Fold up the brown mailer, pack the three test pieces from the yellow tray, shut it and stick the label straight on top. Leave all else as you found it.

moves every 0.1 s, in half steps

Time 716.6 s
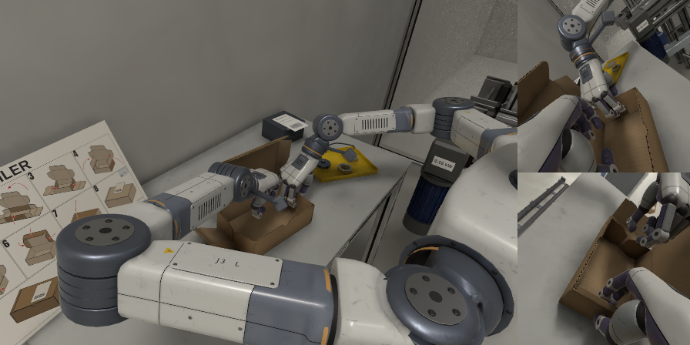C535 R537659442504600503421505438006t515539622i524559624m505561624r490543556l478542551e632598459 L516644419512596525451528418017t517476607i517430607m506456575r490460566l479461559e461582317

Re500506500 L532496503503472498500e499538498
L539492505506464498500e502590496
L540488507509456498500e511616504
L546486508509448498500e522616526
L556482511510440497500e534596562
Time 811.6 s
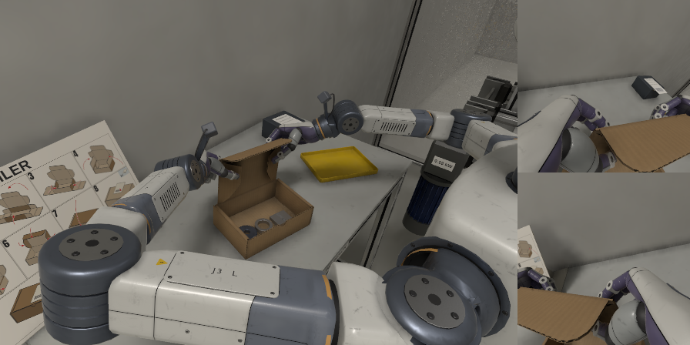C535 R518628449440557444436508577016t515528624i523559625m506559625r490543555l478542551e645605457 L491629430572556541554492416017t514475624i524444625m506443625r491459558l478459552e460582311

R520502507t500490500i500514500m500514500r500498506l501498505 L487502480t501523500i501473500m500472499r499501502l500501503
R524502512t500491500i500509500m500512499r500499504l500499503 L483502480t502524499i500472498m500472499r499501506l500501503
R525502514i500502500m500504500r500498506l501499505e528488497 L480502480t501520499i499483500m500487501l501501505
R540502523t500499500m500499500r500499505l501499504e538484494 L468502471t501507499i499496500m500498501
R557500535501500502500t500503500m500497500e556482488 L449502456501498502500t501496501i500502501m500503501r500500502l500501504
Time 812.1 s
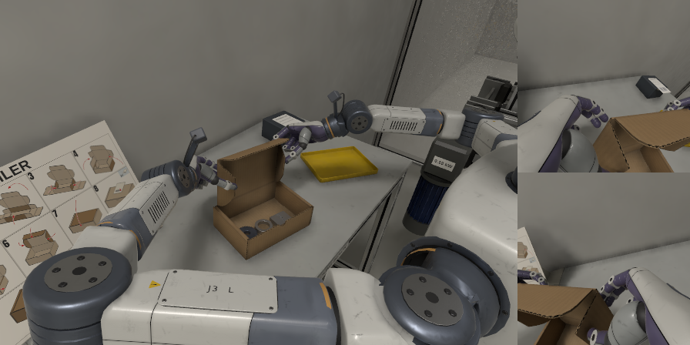C535 R525629454439557445437508577037t515518624i524570625m506571625r490540564l479539558e652603456 L485629424572556541554492416070t516502623i524416625m506416625r490460564l479461558e459584304

R575502546t500505500l500500502 L432500443t499492501r500500502l500500502
R581500551503500500500t500505500m500499500r500500502l500500501 L427498437501500502500t499490501
R557498562522500503500 L447474460494500509500t499492500e501486464
R521494572548502507500 L477438492484498519500e501432504
R495490574566502511500 L497408520478496527500t500497500
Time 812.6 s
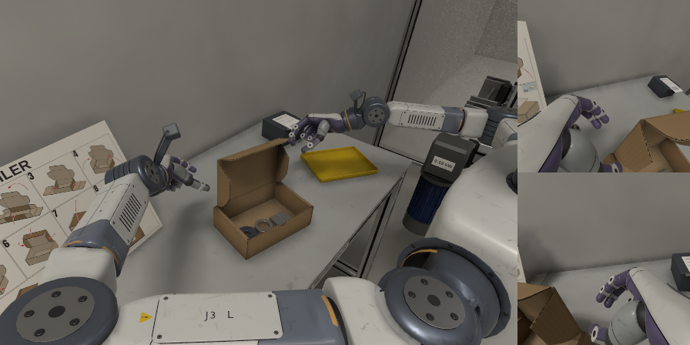C535 R538628469437566459438489577031t515524624i524570625m506570625r490540566l478539559e664600452 L473622415566565539556492418057t515490624i524418625m506418625r490460566l479461559e460583294

R490486573573500510500 L505404526476496531500
R491478564574496509500 L520424540469500529500
R492474556573494507500 L542458559462504523500
R492474549574492505500 L559482575457506520500e531424637
R491474544574492505500 L567490582454508519500e547430648
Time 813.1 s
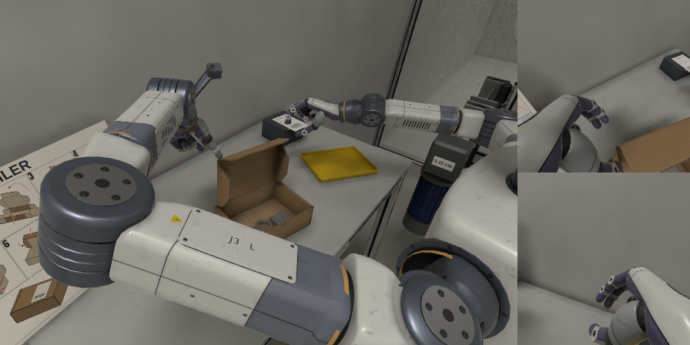C535 R535623485433575501436442551031t515524624i524570625m506570625r490540566l478539559e663601452 L481610427550585515557480421056t515489624i524418625m506418625r490460566l479461559e464562314

R492474536572488503500 L564494572460508520500e553444633
R495474526574486502500 L561502554471508522500e550462605
R492474516572484499500 L553510537480506520500e545472579
R492478509570484497500 L550512530484506522500e543478567
R492486506550488497500 L534508522489506516500e533484547
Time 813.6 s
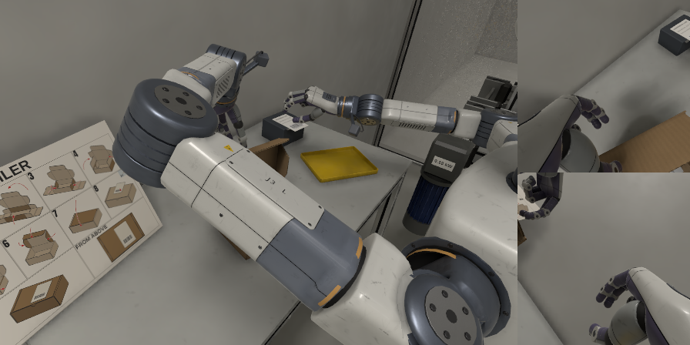C535 R533616492431563536433426500031t515524624i524570625m506570625r490540566l478539559e662602452 L494611438534594492557472423056t515489624i524418625m506418625r490460566l479461559e476553339

R498496504524494499500 L517504512
hold
L500502497500500500500
hold
R500500500503498498500 L502504499
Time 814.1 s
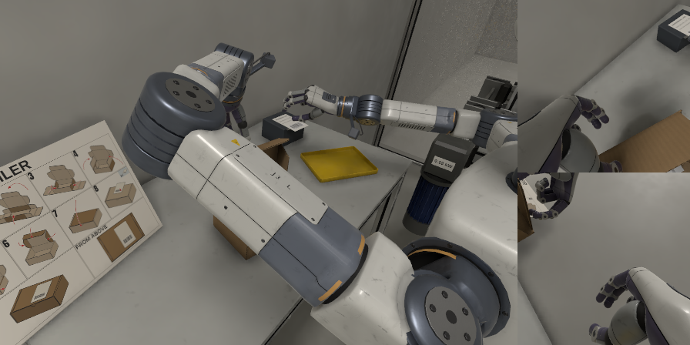C535 R533616492431561539432426495031t515524624i524570625m506570625r490540566l478539559e661602452 L495612439533594491557472422056t515489624i524418625m506418625r490460566l479461559e478552342

R500500503515496496500 L508512497500498500500
R498496501528492497500 L513522490
R496498498534490495500 L515522484500498500500
R496498498537488492500 L516520478
R496502498540488493500 L516520478
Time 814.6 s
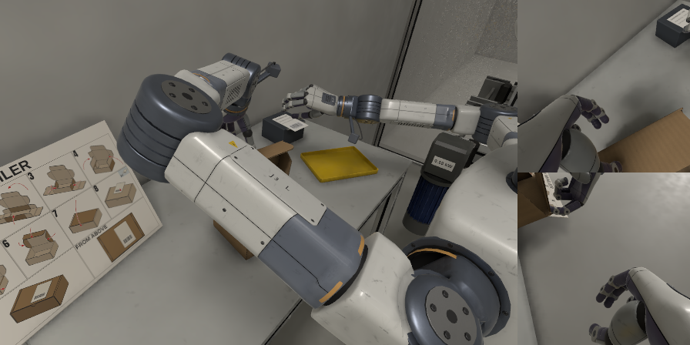C535 R533615492430553548430434471031t515524624i524570625m506570625r490540566l478539559e661599453 L499616435533594491558472423056t515489624i524418625m506418625r490460566l479461559e477552341

R499504498541486491500 L516522478
R498506497540486490500 L516522481
R499506498537488489500 L516524481
R498510497533488490500 L516526481
R499512498533488490500 L514528479e497498492
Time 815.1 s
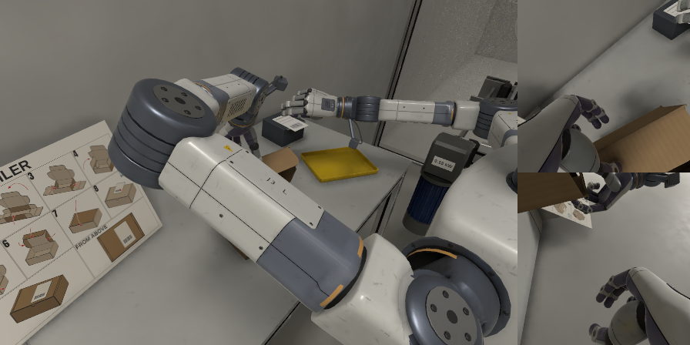C535 R532617492428542556430454445031t515524624i524570625m506570625r490540566l479539559e660595454 L502621430533594491558472423057t515489624i524418625m506418625r490460566l479461559e475552338

R500514500532488489500 L516534478498500497500e496502495
R503514500533490487500 L519538476494500495500e496506498
R502516499532490486500 L521540474t499498500
R501520502534488485500 L520540473501500502500t499496500
R502524503535486483500 L518536474513500510500
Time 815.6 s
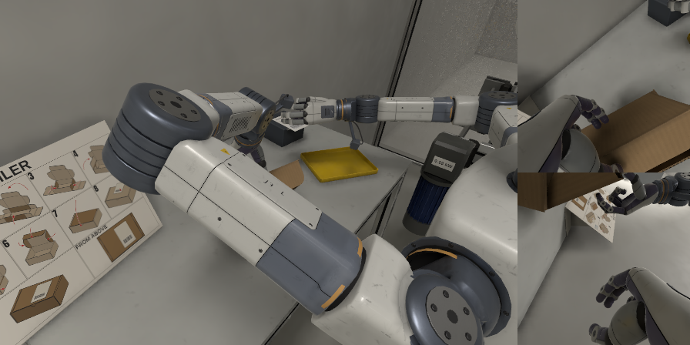C535 R533620492427533559433480429031t515524624i524570625m506570625r490540566l479539559e659591455 L507630424534593489557470424059t515492624i524418625m506418625r490460566l479461559e474553337

R506526505538486481500 L518532474524500519500t499494501
R508526507537488482500 L518528474531500524500t499493501
R506524508532488483500 L516530475531500524500e501490492
R506526508530490483500 L516532478531500524500t499492500e496510501
R506526511530490480500 L514534482532500523500t499492500e490526507
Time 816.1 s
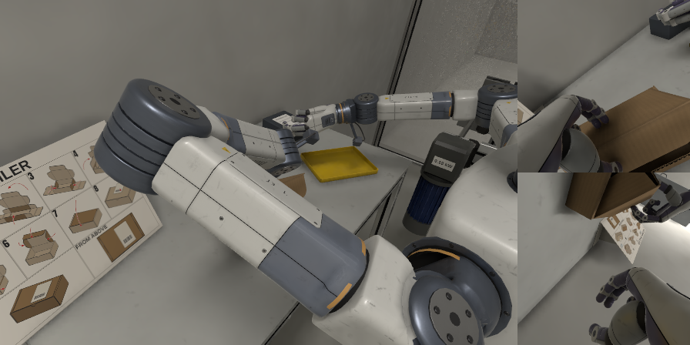C535 R535626494425527561440513421031t515524624i524570625m506570625r490540566l479539559e657587456 L511637418515598513560502420057t515489625i524418625m506417625r490460566l479461559e474550333

R508528511530490480500 L514536482532500523500t500497500i500502501m500502500
R511526514530490480500 L514536485532500523500t500494499i499504500m500504500r500499499l500500499
R513528518528492481500 L513536488530500523500t500495499r500499498l500500498
R514528519530492480500 L513536488527500520500t500494499i500504499m500506499r500500497l501500497
R517532522534490475500 L513530488520500513500t500493499i500503500r500500497
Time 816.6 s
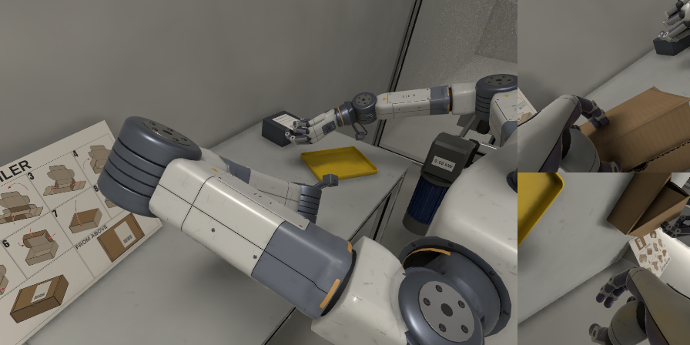C535 R538633497424523561452543424031t515524624i524570625m506570625r490540566l479539559e655582456 L514645415497593538557532424053t515487624i524422625m506416625r490460563l479461557e471563338

R519530526535490473500 L516520485512500506500t500495500r500500497l501499498e497546512
R520528527532492473500 L520510480504500502500t501497500i500501501m500506500r500500497l500499498e494540502
R522526526529494475500 L522506476495500496500t501500500i500499500m500504500r500499498
R522522526528494477500 L520508477486500491500t500505500i500494500m500499500r500500505l500501504
R522522526528494477500e483474500 L516514481482500486500
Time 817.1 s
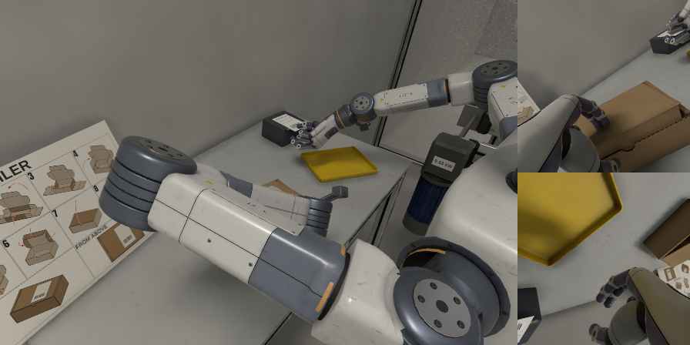C535 R543640504425523562469571437031t515524624i524570625m506570625r490540566l479539559e651574457 L518647410499593535558529424053t515486624i523420625m507417625r490460563l479461557e469570339

R523520530528494477500e483476500 L510518487481500484500
R524520532526496475500e480474500 L505520494482500486500m499502500
R525516534526498475500e477472500 L502518499
R528516534528498474500e476468498 L499516498m499503500
R533512540531496471500e472468499
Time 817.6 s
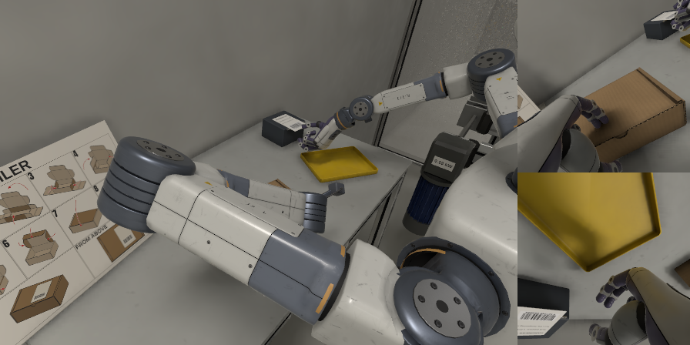C535 R550644512428523565489589455031t515524624i524570625m506570625r490540566l479539559e646568457 L520651409506596527559518421056t515489624i523418625m506416625r490460566l479461559e469570338

R535512543531496469500e474476499
R535510543530498470500e487490500 Lm500503500
R533506543527500472500e491500502 L500504500
R531502541527502472500e496502501 Lm500504501
R527498535525502476500e496502501 L500504500499500498500
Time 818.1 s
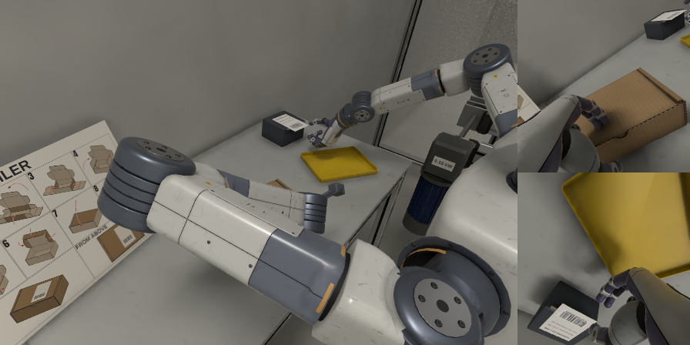C535 R559646523433524570513597479031t515524624i524570625m506570625r490540566l479539559e643566457 L519651409506596527559518422056t515489624i523418625m506417625r490460566l479461559e469570338

R516498521515500486500
R507500510 L502504499
hold
hold
R488508511e489516506 L500488500t500497500i500502500m499505500
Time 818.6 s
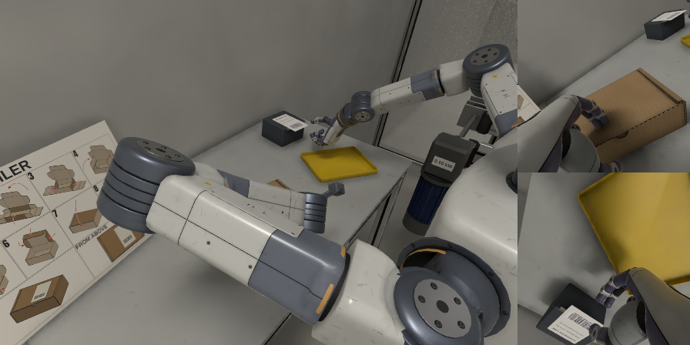C535 R560646525433524571516597483031t515524624i524570625m506570625r490540566l479539559e643566457 L520651408506596527559518422056t515489624i523418625m506417626r490460566l479461559e469570338

R477516522500502500500e480532510 L500472500t500488500i500512500m500513499
R472522529e476540511 L492460503497506500500t500488500m500512499
R475520529e473538510 L486464505494516502500t500491500i500506500m500506500
R476512525e478532507 L472472509490534507500t500498500i500504500m500503500
R477504522500500500500e479526506 L458484511486548508500t500502500i500501500m500501500e489464438
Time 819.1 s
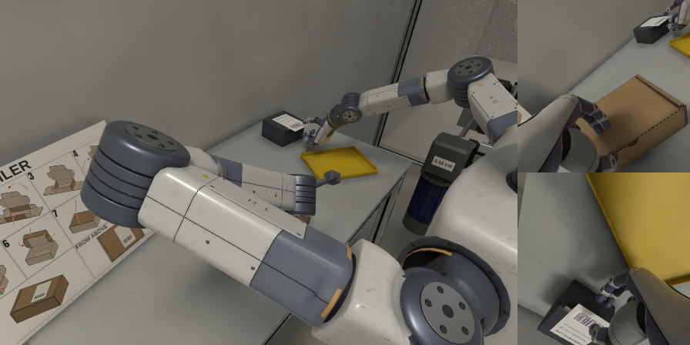C535 R554650532434524571516597483031t515524624i524570625m506570625r490540566l479539559e637574459 L516643409507598520546515412032t515477624i523429625m506430625r490460566l479461559e468561331

R478500521e481522504 L451490512483556510500t501494499i500505499m500505499r500500499l500500499e483484435
R480500520e482520503 L450490513483558510500t500498500i500501500m500501500r500500501l500500501e486494445
L451490512484558509500t501493499i500504499m500503499r500500499l500500499e499480466
R496500505 L454490512483556508500t500501501i500499501m500498501r500500501l500500501e519446496
L461488512486548508500e531436514
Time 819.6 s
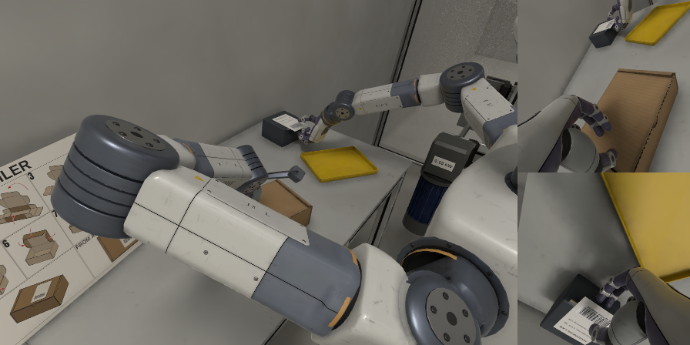C535 R550650535434524571517597482031t515524624i524570625m506570625r490540566l479539559e634578460 L504641412505600502499502400026t515474624i524432625m506432625r490460566l478461559e468555321

L467488513490542507500e516468511
R501502502 L468492511490538507500i500499500m500499500e490522497
L464494509489542508500e471566492
L458496507484550509500
L468494507488542507500
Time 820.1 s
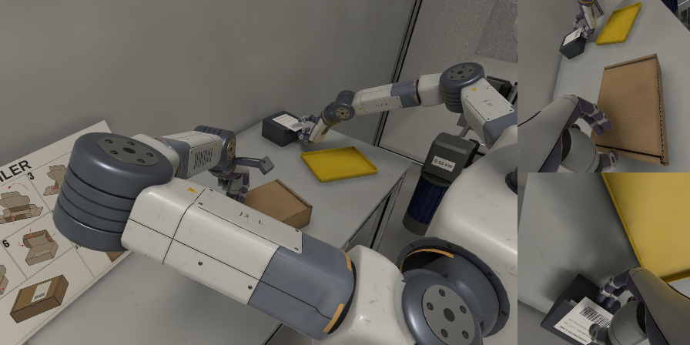C535 R550650535434524571517597482031t515524624i524570625m506570625r490540566l479539559e634578460 L494639414497600492463491407030t515475625i524431626m506431626r490460566l478461560e466560322

L488496504494522502500
hold
L502500499
hold
hold
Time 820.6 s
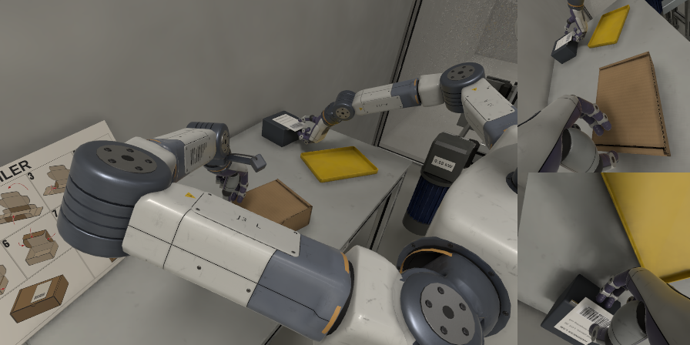C535 R551650535434524571516597482031t515524624i524570625m506570625r490540566l479539559e634578460 L494639414496599490458490410030t515475625i524431626m506431626r490460566l478461560e465563322

R500500500t500502500i500498500m500498500
Rt500504500i500495500m500496500
Rt500504500m500496500
Rt500504500i500495500m500496500
Rt500504500i500495500m500496500
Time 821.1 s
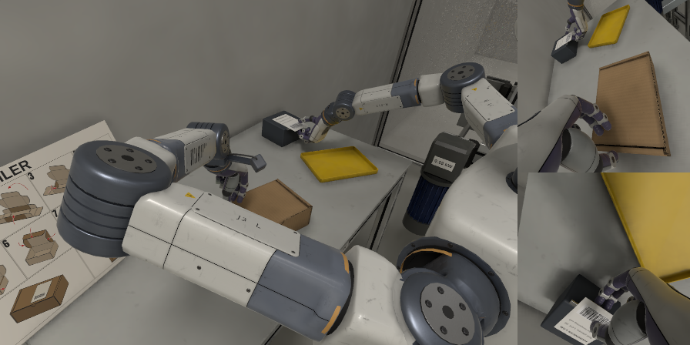C535 R551650535434524571516597482021t515529624i524564625m506565625r490540566l479539559e634578460 L494639414496599490458490410030t515475625i524431626m506431626r490460566l478461560e465563322

Rt500504500i500495500m500496500
Rt500504500i500495500m500496500
Rt500504500i500495500m500496500
Rt500504500i500495500m500496500
Rt500504500i500495500m500495500
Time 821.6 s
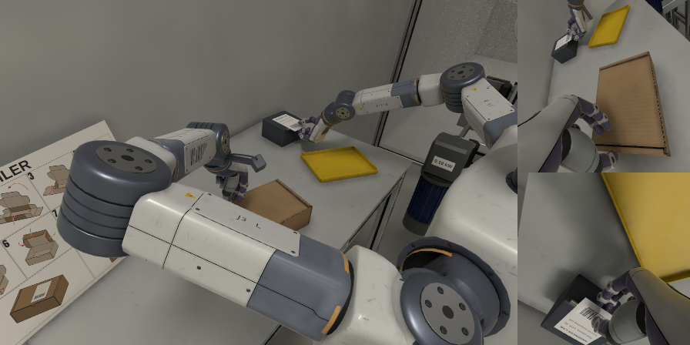C535 R551650535434524571516597482008t515535624i524556626m506558625r490540566l479539559e634578460 L494639414496599490458490410030t515475625i524431626m506431626r490460566l478461560e465562322

Rt500504500i500494500m500495500
Rt500504500i500495500m500495500
Rt500505500m500495500
R504496495t500505500
R508490491t500503499i499497499m500500499e517498500
